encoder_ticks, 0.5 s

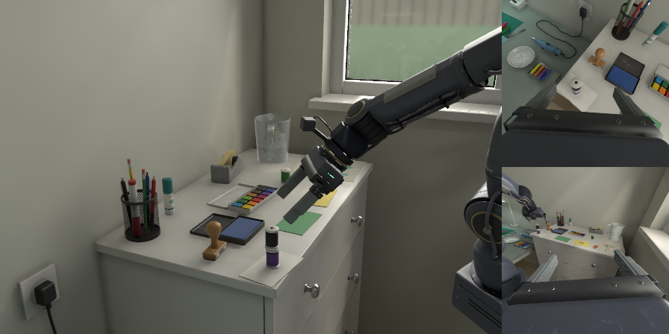R joints 4 -17 -9 140 73 60 43, 321 -99 232, 46 87 -16, 88 -43 20, 110. L joints 22 -16 -18 126 103 -37 84, 251 554 130, 19 66 -73, 96 -27 1, 110. Torso joints 541. Camera -562 899 514, 90 -30 -33, -32 -95 -2
2097,1860,1944,3644,2881,2730,2534,110,2296,1871,1847,3482,3218,1624,3001,110,541

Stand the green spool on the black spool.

2097,1859,1944,3644,2881,2730,2534,110,2229,1988,1933,3447,3187,1637,3053,110,540
